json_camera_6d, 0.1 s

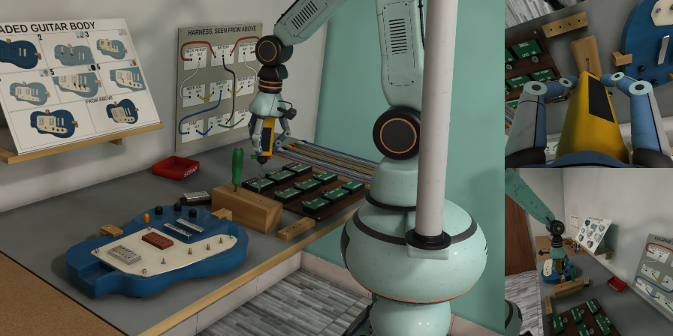R 28 -54 1471, -10 93 35, -99 -5 -15, 39, tips 0 -26 144, 25 13 145, -26 12 145. Base. Camera 626, 7 -94 -34
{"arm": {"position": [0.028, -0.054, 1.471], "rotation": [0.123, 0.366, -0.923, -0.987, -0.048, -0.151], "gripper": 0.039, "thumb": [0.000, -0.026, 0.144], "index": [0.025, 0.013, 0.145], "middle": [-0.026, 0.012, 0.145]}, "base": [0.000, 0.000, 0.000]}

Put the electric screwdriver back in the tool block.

{"arm": {"position": [0.029, -0.038, 1.478], "rotation": [0.123, 0.365, -0.923, -0.988, -0.047, -0.150], "gripper": 0.025, "thumb": [0.000, 0.001, 0.130], "index": [-0.011, -0.006, 0.120], "middle": [0.011, -0.006, 0.120]}, "base": [0.000, 0.000, 0.000]}
